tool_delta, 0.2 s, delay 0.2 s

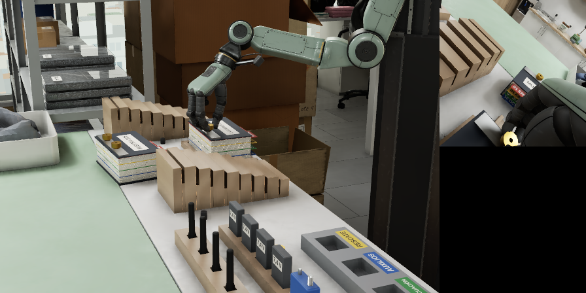R -33 473 1659, 1 100 -1, -83 0 -56, 14, tips 19 39 149, 31 72 149, 8 72 149, -13 52 68. Base. Camera 583, 0 31 95, 100 1 0

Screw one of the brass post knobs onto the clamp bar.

R500502500500499556486t504525492i497486495m499490496r500500500 B500500500
